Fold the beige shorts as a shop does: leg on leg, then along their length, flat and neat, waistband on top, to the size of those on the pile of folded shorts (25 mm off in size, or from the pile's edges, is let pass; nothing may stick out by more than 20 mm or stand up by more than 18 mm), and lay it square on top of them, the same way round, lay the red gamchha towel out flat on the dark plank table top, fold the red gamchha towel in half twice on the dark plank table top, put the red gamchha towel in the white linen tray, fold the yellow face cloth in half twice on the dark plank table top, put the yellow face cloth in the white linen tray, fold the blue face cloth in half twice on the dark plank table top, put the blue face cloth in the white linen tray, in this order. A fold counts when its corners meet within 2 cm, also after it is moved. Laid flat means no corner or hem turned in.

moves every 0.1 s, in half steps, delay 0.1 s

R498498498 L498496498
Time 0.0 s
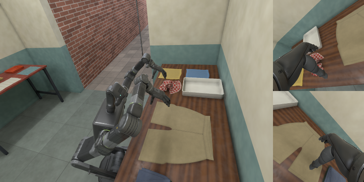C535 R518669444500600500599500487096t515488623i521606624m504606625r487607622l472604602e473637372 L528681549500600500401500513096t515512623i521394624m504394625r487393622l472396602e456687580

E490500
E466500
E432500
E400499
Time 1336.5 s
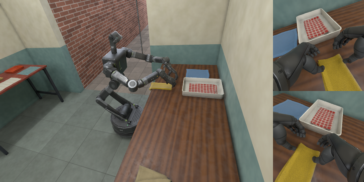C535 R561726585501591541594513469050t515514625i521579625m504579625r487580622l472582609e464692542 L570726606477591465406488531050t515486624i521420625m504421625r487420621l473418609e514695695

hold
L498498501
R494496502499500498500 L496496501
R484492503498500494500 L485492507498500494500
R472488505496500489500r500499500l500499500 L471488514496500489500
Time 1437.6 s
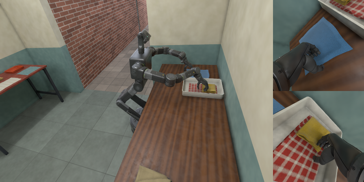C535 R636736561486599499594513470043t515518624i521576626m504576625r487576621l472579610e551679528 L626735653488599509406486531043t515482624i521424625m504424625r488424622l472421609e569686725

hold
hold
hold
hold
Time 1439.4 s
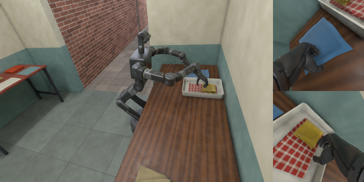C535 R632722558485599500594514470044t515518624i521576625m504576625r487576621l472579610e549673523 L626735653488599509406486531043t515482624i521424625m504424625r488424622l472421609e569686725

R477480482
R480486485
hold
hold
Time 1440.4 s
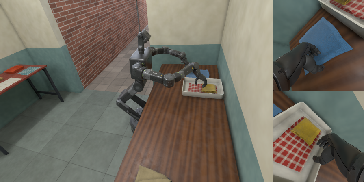C535 R628719555485599500594515470044t515518624i521576625m504576625r487576621l472579610e546672518 L626735653488599509406486531043t515482624i521424625m504424625r488424622l472421609e569686725

L497508499
L497508499
L497510499
L497508499
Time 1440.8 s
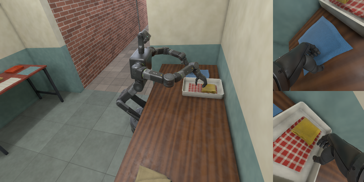C535 R628719555484599500594515470044t515518624i521576625m504576625r487576621l472579610e546672518 L626737653488599509406486531043t515482624i521424625m504424625r488424622l472421609e569687725

L497508499
L497508499
L497508499
L497508499
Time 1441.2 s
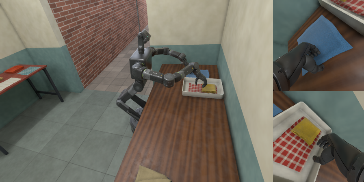C535 R628719555484599500594515470044t515518624i521576625m504576625r487576621l472579610e546672518 L626739653488599509406486531043t515482624i521424625m504424625r488424622l472421609e568688725

L497506499
L497504499
L497498499
hold
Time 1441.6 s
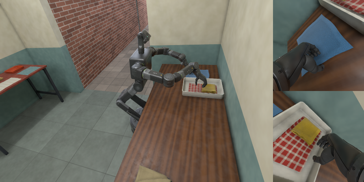C535 R628719555485599500594515470044t515518624i521576625m504576625r487576621l472579610e546672518 L626740652489599509406487531042t515482624i521425625m504425625r488424622l472421609e568688724

Li499500501
L497498499
hold
Li500499500
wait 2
B499500500
Li500499500 B498500500
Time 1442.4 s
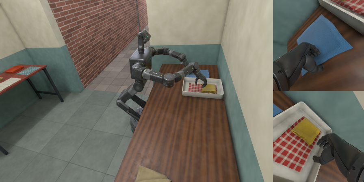C535 R628719555484599500594515470044t515518624i521576625m504576625r487576621l472579610e546672518 L626740652488599509406486531042t515482624i521425626m504424625r488424622l472421609e568688724

B496500500
B496500500
B495500500
B494500500
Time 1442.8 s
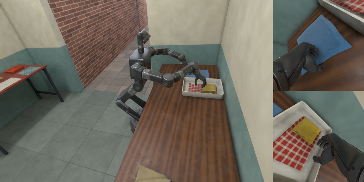C535 R626719555485599500594515470044t515518624i521576625m504576625r487576621l472579610e545672518 L624740653489599509406486531043t515482624i521423626m504424625r488424622l472421609e567688725

B493500500
B493500500
Li501501499 B493500500
B492500500
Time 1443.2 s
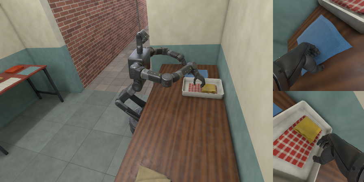C535 R624719556485599500594515470044t515518624i521576625m504576625r487576621l472579610e542672519 L622740654489599509406486531043t515482624i521423626m504424625r488424622l472421609e565688726

Li500502500 B490500500
B489500500
B489500500
B489500500
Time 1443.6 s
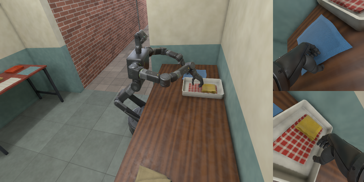C535 R620719557485599500594515470044t515518624i521576625m504576625r487576621l472579610e538672520 L618740655489599509406486531043t515482624i521424625m504424625r488424622l472421609e561688727

B488500500
B487500500
B487500500
B487500500
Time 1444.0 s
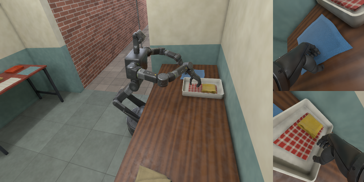C535 R615719559484599500594515470044t515518624i521576625m504576625r487576621l472579610e533672522 L613740657489599509406486531043t515482624i521424625m504424625r488424622l472421609e556688728

B486500500
B485499500
B485499500
B484500500
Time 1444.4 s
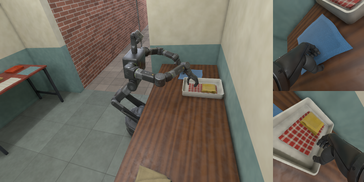C535 R609719561484599500594515470044t515518624i521576625m504576625r487576621l472579610e528672523 L607740658489599509406486531043t515482624i521424625m504424625r488424622l472421609e550688730

B484500500
B484500500
B483500500
B483500500
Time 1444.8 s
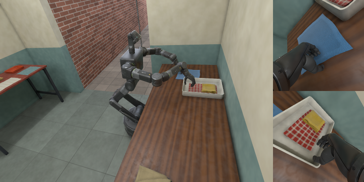C535 R602719563484599500594515470044t515518624i521576625m504576625r487576621l472579610e521672525 L600740661489599509406486531043t515482624i521424625m504424625r488424622l472421609e544688732

B483500500
B483500500
B482500500
B482500500
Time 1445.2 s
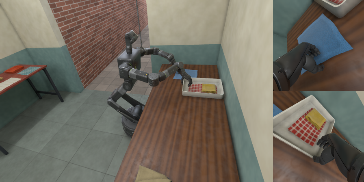C535 R595719565484599500594515470044t515518624i521576625m504576625r487576621l472579610e514672528 L593740663489599509406486531043t515482624i521424625m504424625r488424622l472421609e537688735

B482500500
B482500500
B482500500
B482500500
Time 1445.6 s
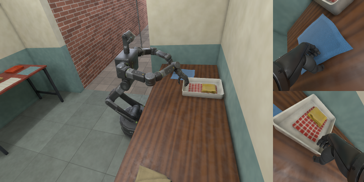C535 R588719567484599500594515470044t515518624i521576625m504576625r487576621l472579610e507672530 L586740665488599509406486531043t515482624i521424625m504424625r488424622l472421609e529688737

B483500500
B483500500
Li501501500 B483500500
B483500500
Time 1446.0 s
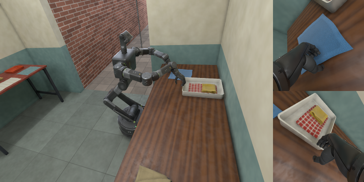C535 R581719570484599500594515470044t515518624i521576625m504576625r487576621l472579610e500672533 L579740668488599509406486531043t515482624i521424625m504424625r488424622l472421609e522688739

B483500500
B483499500
B484499500
Li499500500 B484500500
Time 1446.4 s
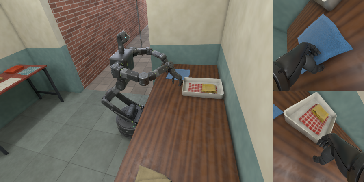C535 R574719572484599500594515470044t515518624i521576625m504576625r487576621l472579610e493672535 L572740670489599509406486531043t515482624i522424625m504424625r488424622l472421609e515688741

B485500500
B485500500
B486500500
Li500501500 B486500500
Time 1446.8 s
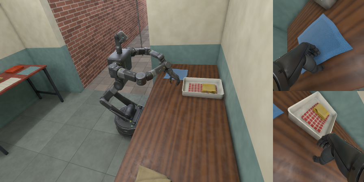C535 R568719574484599500594515470044t515518624i521576625m504576625r487576621l472579610e486672537 L566740672489599509406486531043t515482624i521424625m504424625r488424622l472421609e509688743

B487500500
B487500500
B488500500
B488500500
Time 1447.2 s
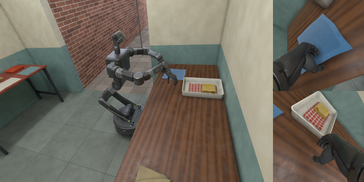C535 R562719576484599500594515470044t515518624i521576625m504576625r487576621l472579610e481672538 L560740673489599509406486531043t515482624i521424625m504424625r488424622l472421609e503688745

B489500500
B489500500
B490500500
B491500500
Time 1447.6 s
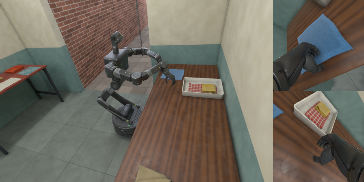C535 R558719577484599500594515470044t515518624i521576625m504576625r487576621l472579610e476672540 L556740675489599509406486531043t515482624i521424625m504424625r488424622l472421609e499688747

B492500500
B493500500
B494500500
B494500500
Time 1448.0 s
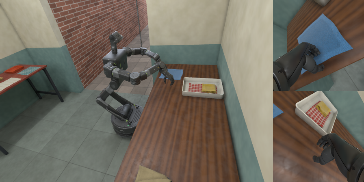C535 R555719578485599500594515470044t515518624i521576625m504576625r487576621l472579610e473672541 L553740676489599509406486531043t515482624i521424625m504424625r488424622l472421609e495688748

B495500500
B496500500
B497500500
B497500500
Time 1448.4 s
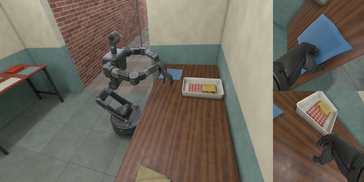C535 R553719579485599500594515470044t515518624i521576625m504576625r487576621l472579610e471672542 L551740676489599509406486531043t515482624i521424625m504424625r488424622l472421609e493688748

hold
Li501501500
hold
hold
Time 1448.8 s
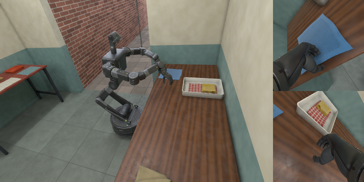C535 R552719579485599500594515470044t515518624i521576625m504576625r487576621l472579610e470672542 L550740677489599509406486531043t515482624i521424625m504424625r488424622l472421609e493688749

R498500513500496500500 L497490499
R498502532500490500500 L497482499
R499506555499482498500 L498472501
R502508569499478498500 L499466504i499499500
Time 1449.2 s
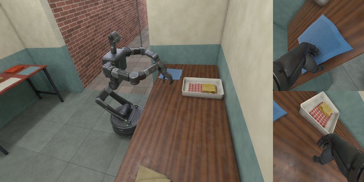C535 R552719583484599499595515474044t515518624i521576625m504576625r487576621l472579610e471673543 L550738677488599509406486531042t515482624i522425625m504424625r488424622l472421609e493688749

R500510578499476498500 L500464506499500498500
R500510578500478500500 L497468509499500496500
R498512578500478500500 L493470517498500492500
R499512580500478500500e521502544 L489470525494500489500r500499500
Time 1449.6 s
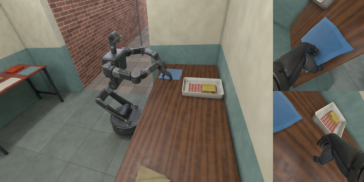C535 R553722598485599496598514489044t515518624i521576625m504576625r487576621l472579610e474674550 L550732678490599508406488531043t515482624i521424625m504424625r488424622l472421609e492686750

R500512582502478499500 L483472533493500485500
R500512582502478499500 L479474538490500482500
R499514580502478499500 L476476542489500478500
R500514576499480498500 L474480544488500477500t500501500i500499500m500499500l500499500
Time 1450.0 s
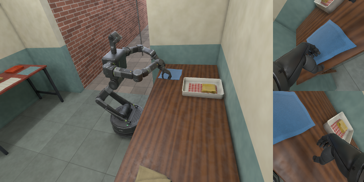C535 R553725614486599495599514504044t515518624i521576625m504576625r487576621l472579610e478675559 L548727685501600503405500531043t515482624i521424625m504424625r488423622l472421609e485680758

R500514571499482498500 L472484543487500475500
R502516569500482500500 L473488540487502475500
R502518565500484500500 L472492537488502477500
R503518562502486499500e509502554 L471496535489500478500t500501500i500499500m500499500r500499500
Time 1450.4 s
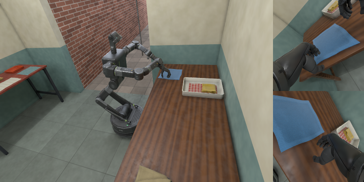C535 R554728629487599492598514517044t515518624i521576625m504576625r487576621l472579610e481678569 L544725693518598495407518531044t515483624i521423625m504423625r488423622l473420609e471669768

R503518556502488499500 L469498533488500477500
R505518553500488500500 L467500534487500475500
R504522551500490500500 L463500533487502475500
R504520549499490498500 L464500533487502475500l500499500
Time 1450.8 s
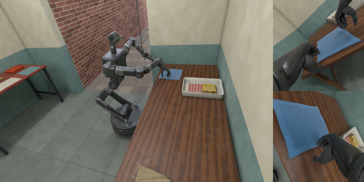C535 R555732640487599491596515525044t515518624i521576625m504576625r487576621l472579610e483678579 L538725700533593487411536529046t515483624i521423625m504422625r488422622l473420609e461657772

R504518537 L468498525489502478500
R502512525501496497500 L476498518490502482500
R502506512502498499500 L485498507
hold
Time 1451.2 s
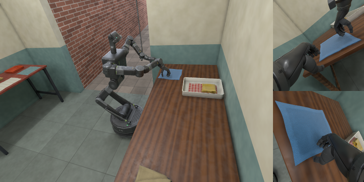C535 R556736647488599491595514529044t515518624i521576625m504576625r487576621l472579610e483680587 L533725705545587480417549527046t515484624i521423625m504422625r488422622l473420609e453652773

hold
hold
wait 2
R497500499
R497504499
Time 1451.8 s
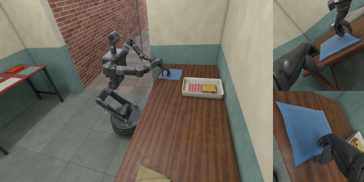C535 R556736647488599491595514529044t515518624i521576625m504576625r487576621l472579610e483680588 L533725705546587479418550527046t515484624i521423625m504422625r488422622l473420609e452652773

R497508499
R497508499
R497508499
R499508496
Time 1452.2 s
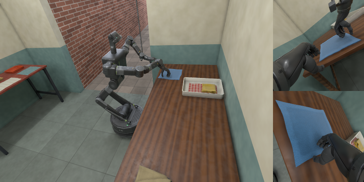C535 R556738647488599491595514529044t515518624i521576625m504576625r487576621l472579610e483681588 L533725705546587480418550527046t515484624i521423625m504422625r488422622l473420609e452652773

R499508496
R499506498
R497506499
R497506499
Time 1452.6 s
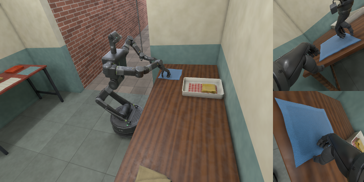C535 R556740647488599491595514529044t515518624i521576625m504576625r487576621l472579610e482682589 L533725705546587480418550527046t515484624i521423625m504422625r488422622l473420609e452652773

R497506499
hold
R497498499i500499501
hold
